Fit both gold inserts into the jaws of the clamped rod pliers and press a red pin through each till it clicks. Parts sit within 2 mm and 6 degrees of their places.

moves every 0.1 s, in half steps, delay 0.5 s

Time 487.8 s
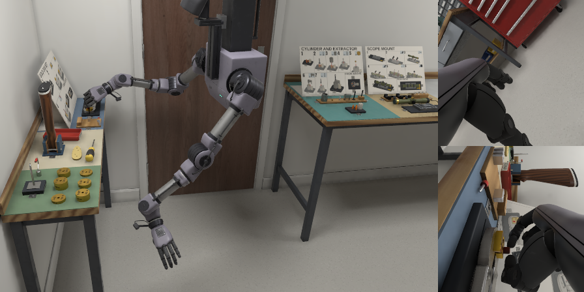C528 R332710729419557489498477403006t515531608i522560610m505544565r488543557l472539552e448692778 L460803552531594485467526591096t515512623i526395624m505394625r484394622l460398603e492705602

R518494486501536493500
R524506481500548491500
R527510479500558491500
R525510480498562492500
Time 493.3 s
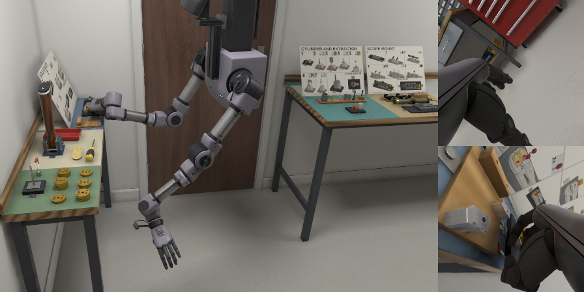C528 R353716720495577564402483512005t515532609i522561610m505543574r489540566l473538560e452710709 L460803552531594485467526591096t515512623i526395624m505394625r484394622l460398603e492705602

hold
R502514499500504500500
R502526499500506500500
R500530500
R500522500500502500500
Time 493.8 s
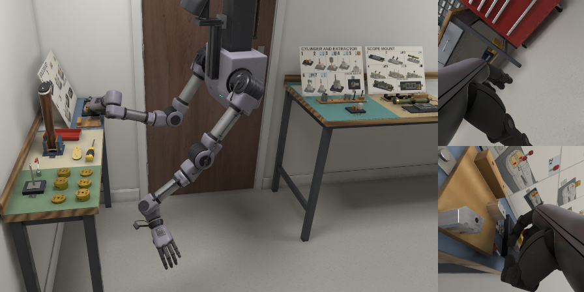C528 R353715720495577564402483512004t516533609i522560610m505543574r489540566l473538560e451709709 L460803552531594485467526591096t515512623i526395624m505394625r484394622l460398603e492705602

R500512500
hold
hold
Ri500501501
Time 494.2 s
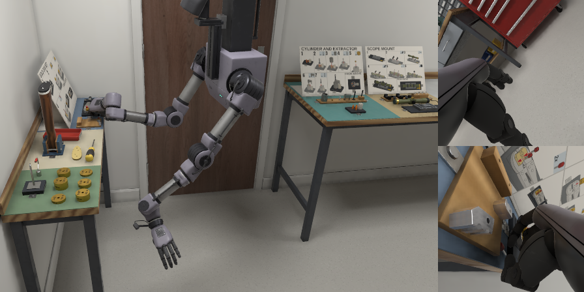C528 R353718720496577564402483514004t516533609i522560610m505543574r489540566l473538560e451710709 L460803552531594484467526591096t515512623i526395624m505394625r484394622l460398603e492705602

Ri500499500
Rt500504500i499496500
hold
Rt501505500i500496500
Rt500504500i499496500
Rt500503500i499496501
Rt500503500i500496501
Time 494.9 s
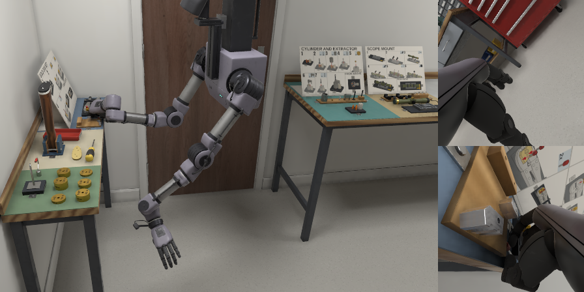C528 R353720720496577564403483515003t515533608i522559609m505543574r489540566l473538560e452710709 L460803552531594485467526591096t515512623i526395624m505394625r484394622l460398603e492705602

Rt500504500i499496501
Rt500501499i500499499
Rt501503498i500497498m500500497r500500498l500500498
Rr500500497
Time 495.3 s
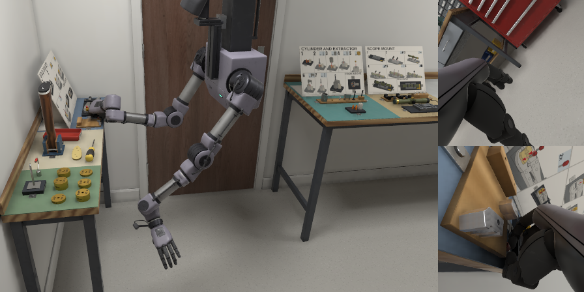C528 R353720720496577564403483515000t516538608i522555609m505543574r489540566l473538560e452710709 L459803552531594485467526591096t515512623i526395624m505394625r484394622l460398603e492705602

Rm500500497l500500497
Rm500500497r500500497
Rm500500497r500500497l500500498
Rm500500497l500500498
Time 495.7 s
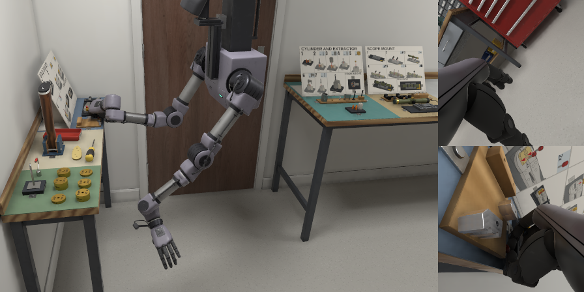C528 R353720719496577564403483515000t515540609i521553610m505543574r489540566l473538560e452710709 L459803552531594485467526591096t515512623i526395624m505394625r484394622l460398603e492705602

hold
R504500500m500501498r500501498l500501498
R504496500
R503488501
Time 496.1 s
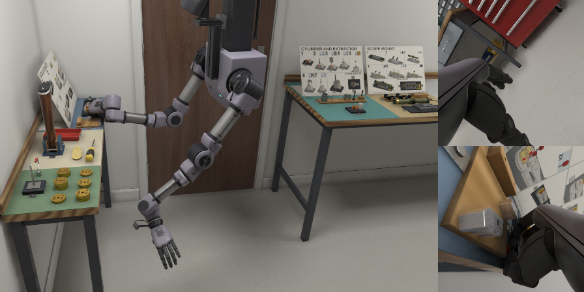C528 R353720720496577564403483515000t515540608i521553609m505544570r489540562l473538556e452710709 L459803552531594485467526591096t515512623i526395624m505394625r484394622l460398603e492705602

R500482500i500498499r500501500
R498480501m500499501l500500501
R500480500r500500501
R500482500
R500486500
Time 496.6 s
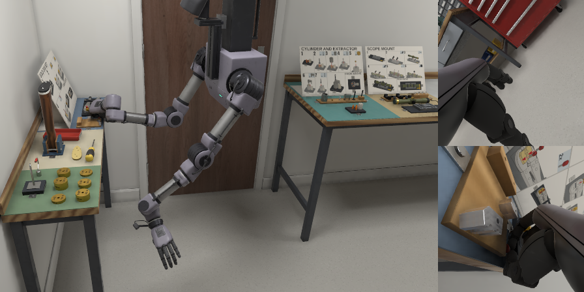C528 R354720720497577564402483515000t515540609i521553609m505544567r488541559l473538554e452710709 L460803552531594485467526591096t515512623i526395624m505394625r484394622l460398603e492705602

R500492500
R500496500
hold
hold
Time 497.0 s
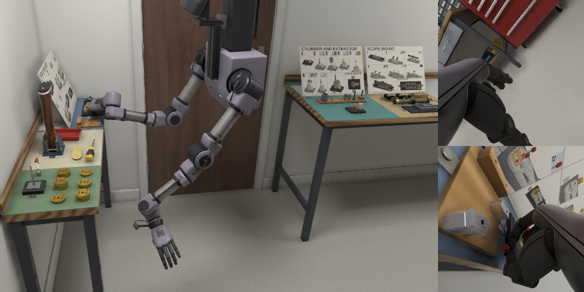C528 R353716720497577564402483515000t515540609i521553609m505544567r488541559l473538554e451709709 L460803552531594484467526591096t515512623i526395624m505394625r484394622l460398603e492705602

R501500497500488500500
R502500495500476500500
R502502492500462500500
R504502491500450500500
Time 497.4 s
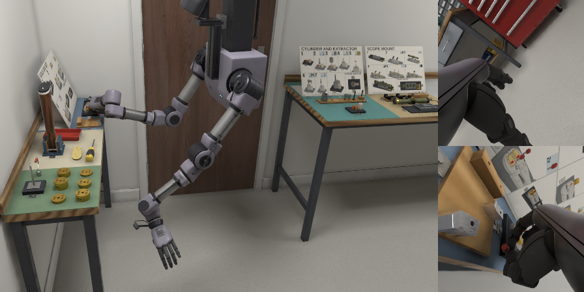C528 R354714720497577564402484515000t515540609i521553609m505544567r488541560l473539555e450709708 L460803552531594485467526591096t515512623i526395624m505394625r484394622l460398603e492705602

R504500491499440503500
R504500491499436503500
R502500492498432501500
R502500490498432501500i500497499
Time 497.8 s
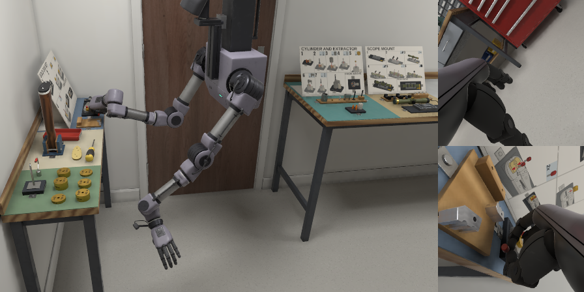C528 R353714719490577563401484504000t515540609i521553609m505544567r488541560l473539555e452710709 L460803552531594485467526591096t515512623i526395624m505394625r484394622l460398603e492705602

R502500490496432502500
R502500490496432502500m500501499r500500499l500500499
R501500493497432499500t501504498
R499500494497430499500
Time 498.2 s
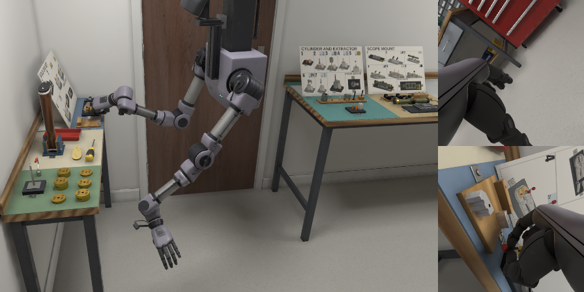C528 R353714716464576553409483463000t515540609i521553609m505543567r488541560l473539555e460715717 L460803552531594485467526591096t515512623i526395624m505394625r484394622l460398603e492705602

R499502494497430499500
R498502492497432499500
R496502493496432497500
R494500494496432497500
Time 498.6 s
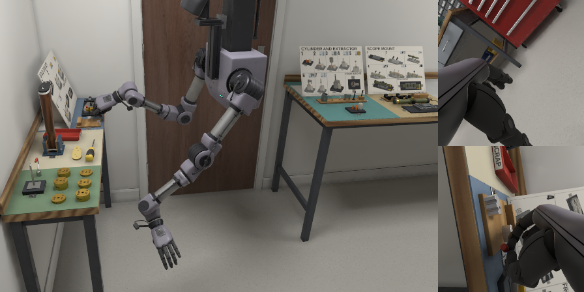C528 R353714713443576530436482425000t515540609i521552609m505544567r488541560l473539554e463717736 L460803552531594485467526591096t515512623i526395624m505394625r484394622l460398603e492705602

R493500495496430497500
R493498495496432497500
R492498493496432497500
R494498492498432496500
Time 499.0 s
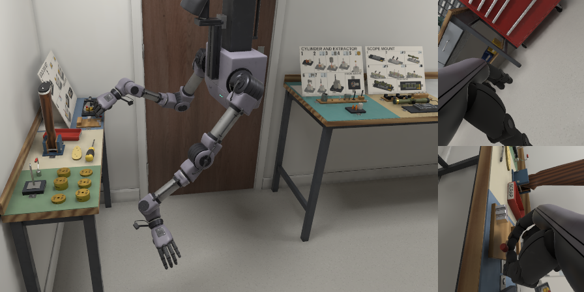C528 R352714710435576500479482404000t515540609i521553610m505544567r488541559l473538554e458709761 L460803552531594485467526591096t515512623i526395624m505394625r484394622l460398603e492705602

R493498490498438496500
R493500490498444496500
R496506493499458498500
R498512496501472497500
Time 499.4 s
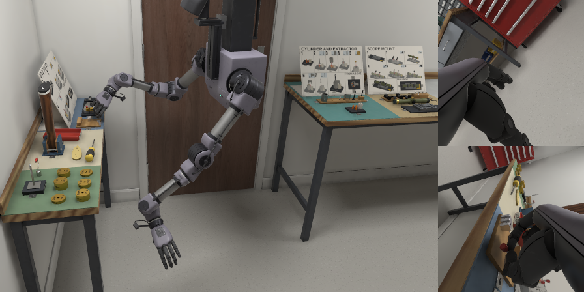C528 R351714708443576469525480405000t515540609i521553610m505544567r488541559l473538554e447697770 L460803552531594485467526591096t515512623i526395624m505394625r484394622l460398603e492705602

R499518498t501503498
R500518500502496499500i500498499
R502512499m500499501r500500501
Rl500500501
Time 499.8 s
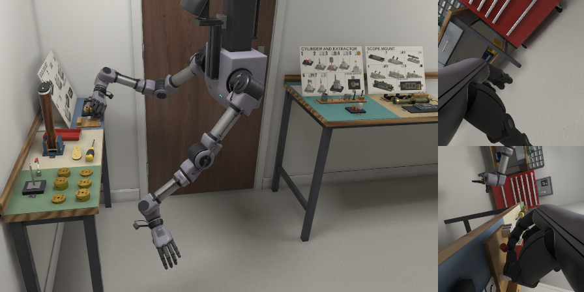C528 R351714705462576447562479424000t515540609i521553610m505544567r488541559l473538554e432690758 L460803552531594484467526591096t515512623i526395624m505394625r484394622l460398603e492705602

Rt500503499
hold
Rt500502499
Rt500501500i500499500
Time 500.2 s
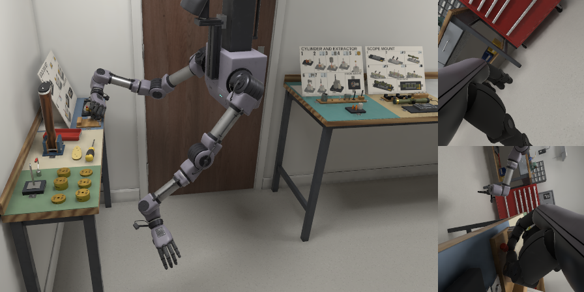C528 R351717704467576444568479430000t515540608i521553610m505544567r488541559l473538554e427688752 L460803552531594484467526591096t515512623i526395624m505394625r484394622l460398603e492705602

Rt500499500i500501500
hold
Rt500498500i500502500
hold
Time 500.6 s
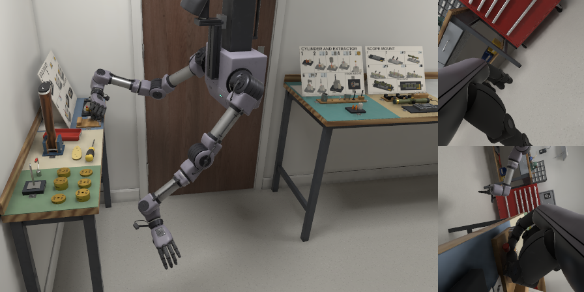C528 R351718704467576445568479430000t515540609i521553610m505543567r488541560l473539554e427688752 L460803552531594485467526591096t515512623i526395624m505394625r484394622l460398603e492705602

Rt500496500i500504500
Rt500493500i501508500m500500502r500500502l500500501
Rt500492500i501509500m500500504r500499504l500499503
Ri500506500m500500505r500499504l500499504
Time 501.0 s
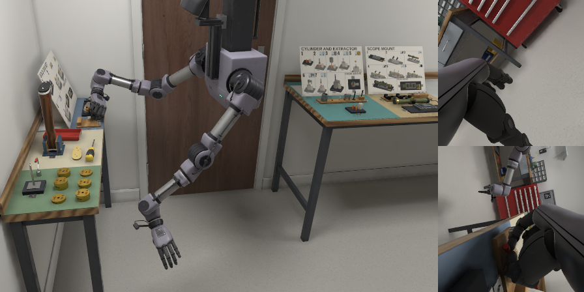C528 R351718704467577445568479430000t515539609i521553610m505543567r488541560l473539555e427688752 L460803552531594485467526591096t515512623i526395624m505394625r484394622l460398603e492705602

Rt500496500m500500504r500499504
Rm500500503l500500502
Rt501498500
hold
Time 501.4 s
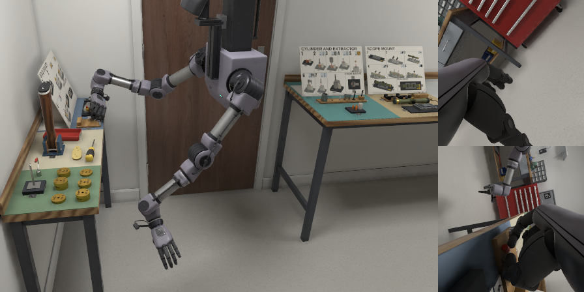C528 R351718704467577445568479430003t515534609i522559610m505543569r489541561l473538555e427688752 L460803552531594485467526591096t515512623i526395624m505394625r484394622l460398603e492705602

R500498500
R501488502501504497500
R501476502503512496500
R503480501508528494500
R506492499513542491500t500501500
R508498498516552487500
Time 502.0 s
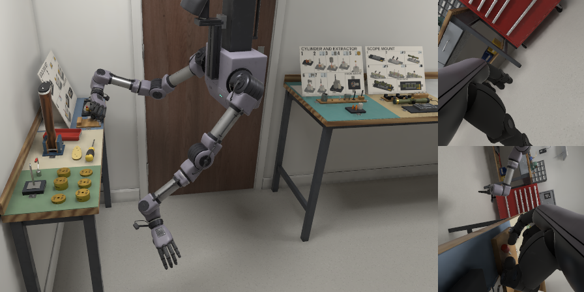C528 R351718704467577445568479430009t515529608i522563610m505543574r489540566l473538559e427688752 L460803552531594484467526591096t515512623i526395624m505394625r484394622l460398603e492705602

R505498497514556484500
R504498498513560482500
R502498499510562481500
R502498499508562480500
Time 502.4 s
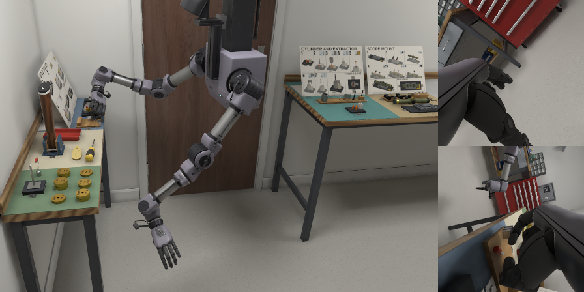C528 R351714705464579450560479423010t516529608i522563610m505543574r489540566l473538559e430689755 L459803552531594485467526591096t515512623i526395624m505394625r484394622l460398603e492705602

R502500499505560479500
R502500499504560478500
R500500500501560477500
R501498502498560476500
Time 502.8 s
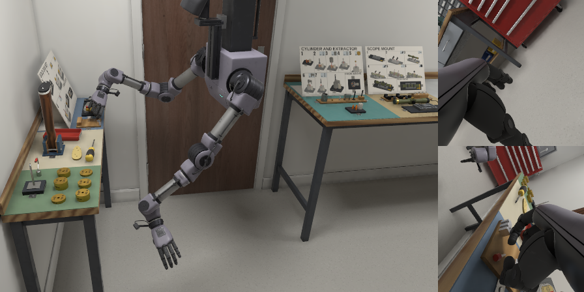C528 R352714705459588475523484404009t516530608i522563610m505543574r489540566l473538559e438696759 L460803552531594485467526591096t515512623i526395624m505394625r484394622l460398603e492705602

R499498503497560477500
R500500504495562478500
R500502504491560480500
R500500504490560481500
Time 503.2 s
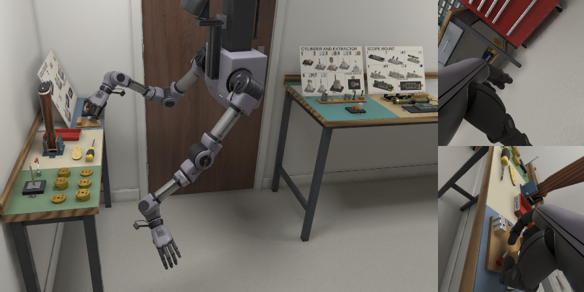C528 R352714706467594496478488403009t516530608i522563610m505543574r489540566l473538559e442702754 L460803552531594484467526591096t515512623i526395624m505394625r484394622l460398603e492705602

R500500504488562482500
R501500506486560482500
R501500506485560485500
R502500508484560486500
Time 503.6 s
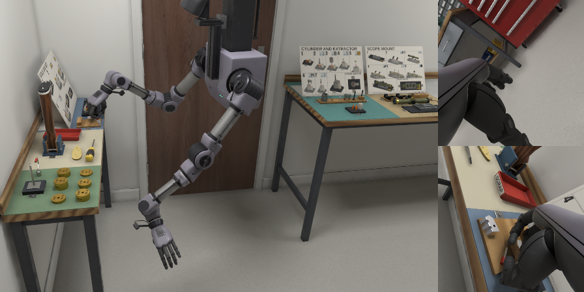C528 R353714707483599504437493423009t516530608i522563610m505543574r489540566l473538559e443705746 L460803552531594484467526591096t515512623i526395624m505394625r484394622l460398603e492705602

R502502508481562490500
R505502509480562492500
R506502506478560493500
R504500507479560495500
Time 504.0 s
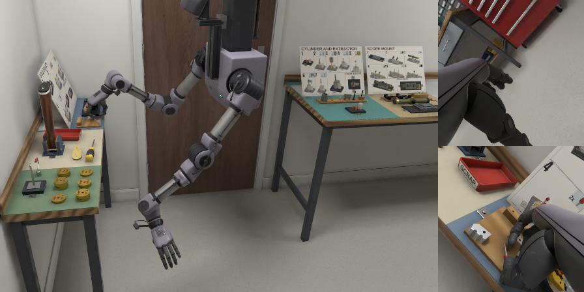C528 R354714708498600499410497457009t516530608i522563610m505543574r489540566l473538559e443707739 L460803552531594484467526591096t515512623i526395624m505394625r484394622l460398603e492705602

R504502507478560498500
R506502506480560501500
R508502507481558503500
R507502505482554505500
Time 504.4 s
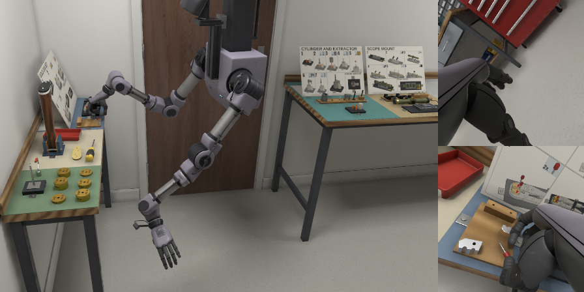C528 R354714709502599485400502499009t516530608i522563610m505543574r489540566l473538559e445708736 L460803552531594484467526591096t515512623i526395624m505394625r484394622l460398603e492705602

R505502504484544504500
R504502503490532503500
R502500504495520503500
R501500502498510501500
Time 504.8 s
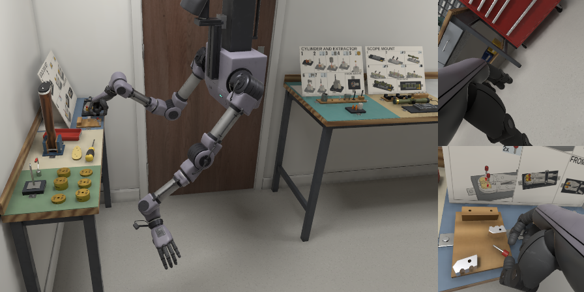C528 R355714710494595470409507541009t516530608i522563610m505543574r489540566l473538559e448710732 L460803552531594484467526591096t515512623i526395624m505394625r484394622l460398603e492705602

R500500500
hold
hold
hold
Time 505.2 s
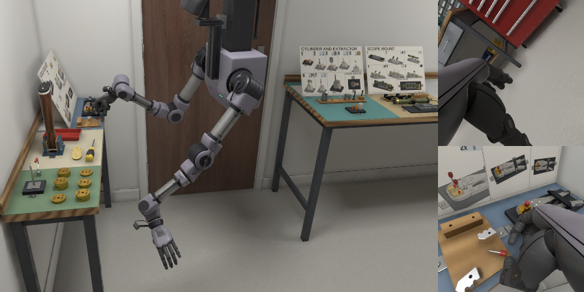C528 R356714711480591464427510567009t516530608i522563610m505543574r489540566l473538559e451712728 L460803552531594484467526591096t515512623i526395624m505394625r484394622l460398603e492705602

R492512493500496500500
R484522486500494500500
R486526487
R494522494
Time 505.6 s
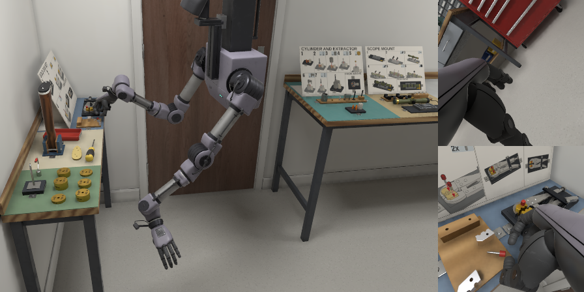C528 R356714711478591464430511570009t516530608i522563610m505543574r489540566l473538559e452712727 L460803552531594484467526591096t515512623i526395624m505394625r484394622l460398603e492705602

R500514500
hold
hold
hold
Rt500503500i500497500
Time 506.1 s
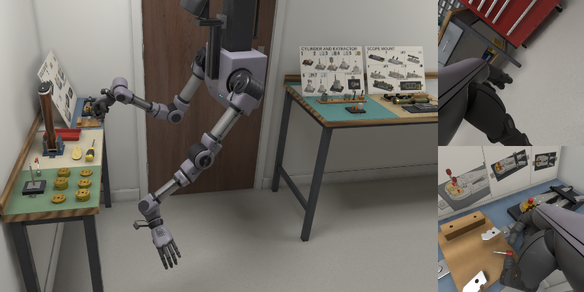C528 R353718709479591464428511568009t516530608i522563610m505543574r489540566l473538559e451712726 L460803552531594484467526591096t515512623i526395624m505394625r484394622l460398603e492705602

Rt500504500i500496500
hold
Rt499503500i499496500
Ri499496501
Rt499502501
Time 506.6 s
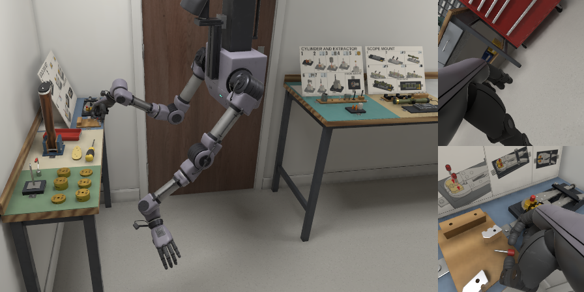C528 R353719709479591464428511568008t516530608i522563609m505543574r489540566l473538559e452713726 L460803552531594484467526591096t515512623i526395624m505394625r484394622l460398603e492705602

Rt500503500i500496500
Rt500501500i500501500
Rt500501499i500498499m500500499
Rt500502499i500497498m500500497r500500497l500500498
